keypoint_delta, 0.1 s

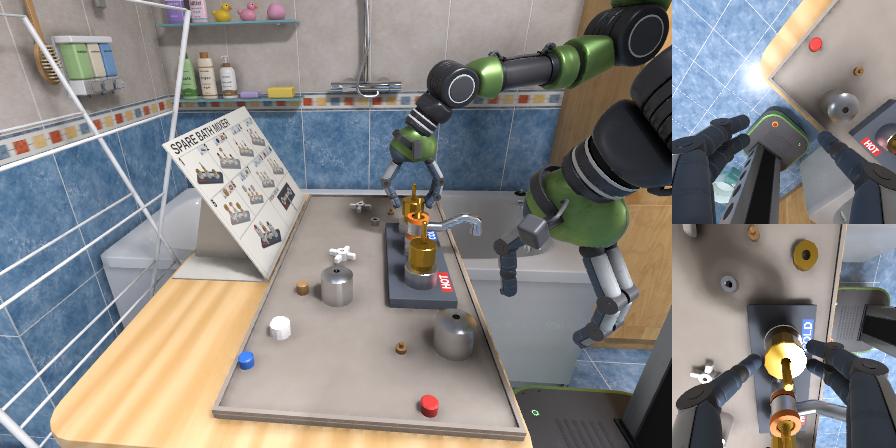R 153 298 735, 6 100 0, 100 -6 0, 48, tips 0 -33 145, 12 32 147, -12 32 147. L 223 262 334, 0 100 0, -52 0 85, 74, tips 0 46 145, 12 -45 146, -12 -45 147. Base. Camera 406, -1 43 90, 100 3 0

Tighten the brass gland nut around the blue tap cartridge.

R500500500495500498504500502t500500500i500500500m500500500 L500500500498500504502500496t500500500i500500500m500499500
